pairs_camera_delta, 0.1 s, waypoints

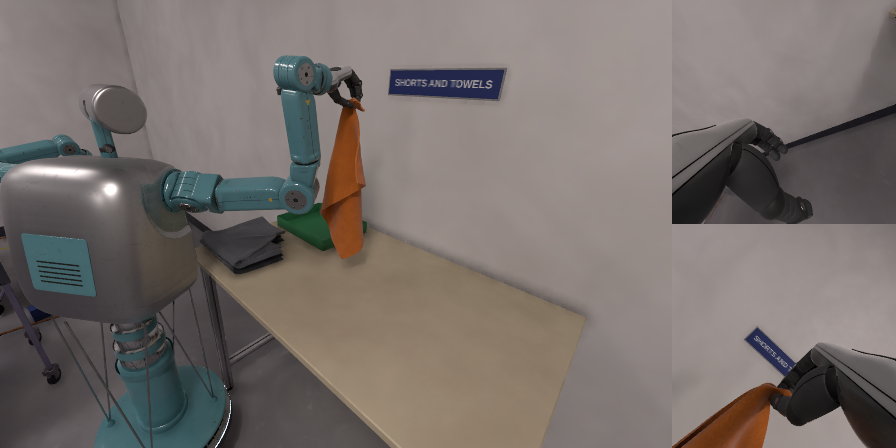R 42 -323 810, 45 42 79, 48 -86 18, 2, tips 16 41 122, 16 60 125, 4 57 125. L -975 -174 1324, 0 87 50, -27 48 -83, 68, tips 15 -5 124, 21 -88 125, 4 -88 125. Base. Camera 1438, 2 -91 -42

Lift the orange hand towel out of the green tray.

R: position x=+1 y=+1 z=-4 rotation rx=+0.0 ry=+0.1 rz=+0.0 grip=-2 thumb thumb_x=+2 thumb_y=+20 thumb_z=-10 index index_x=+4 index_y=-21 index_z=-9 middle middle_x=+0 middle_y=-8 middle_z=-3 | L: position x=+1 y=+0 z=+1 grip=-1 thumb thumb_x=+0 thumb_y=+0 thumb_z=+0 index index_x=+0 index_y=+0 index_z=+0 middle middle_x=+0 middle_y=+0 middle_z=+0 | base forward=+0 left=+0 turn_left=+0.0
